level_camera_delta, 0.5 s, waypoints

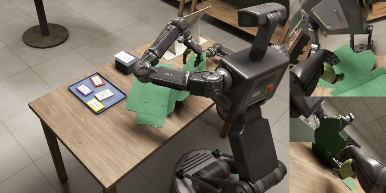R 372 1048 1402, -62 59 -52, -45 -81 -38, 30, tips 15 24 125, 21 69 126, 4 69 125, -12 70 121, -28 72 109. L 281 863 1175, -10 99 -2, -98 -9 17, 41, tips 15 -19 125, 21 -75 125, 4 -74 125, -13 -75 122, -27 -77 109. Base. Camera 1921, 3 69 72, 100 -5 0

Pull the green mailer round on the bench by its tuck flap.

R500500501500501500500t500500499m500500500r500500500l500501499 L589477510511504533499t500500500m500500500r500501500 B500500500
